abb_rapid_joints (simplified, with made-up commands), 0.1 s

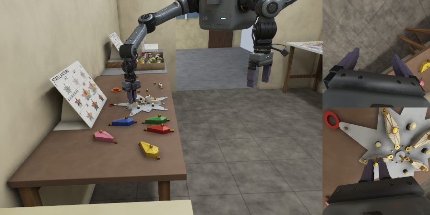R joints 72 15 -106 51 -64 -1 38, 575 -172 46, 0 0 -100, -100 1 0, 18. L joints -4 108 -17 129 -62 1 37, 300 450 244, 0 0 -100, 100 0 0, 94. Torso joints 666. Base. Camera 1183 987 545, -53 -75 -39, -81 59 -4
T_ROB_R: MoveAbsJ [72.3,15.1,-105.6,50.7,-63.6,-0.9,38.3], v10, fine, tool0;
T_ROB_R: g_MoveTo 18.3;
T_ROB_L: MoveAbsJ [-4.4,108.0,-17.0,128.5,-62.1,1.2,36.8], v10, fine, tool0;
T_ROB_L: g_MoveTo 94.0;
Set_torso [665.8];
Set_base [0.0,0.0,0.0];

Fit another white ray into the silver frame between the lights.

T_ROB_R: MoveAbsJ [72.2,15.1,-105.6,50.6,-63.5,-0.9,38.3], v20, fine, tool0;
T_ROB_R: g_MoveTo 28.5;
T_ROB_L: MoveAbsJ [-4.3,108.1,-17.0,128.5,-62.1,1.2,36.8], v10, fine, tool0;
Set_base [0.1,0.2,0.0];
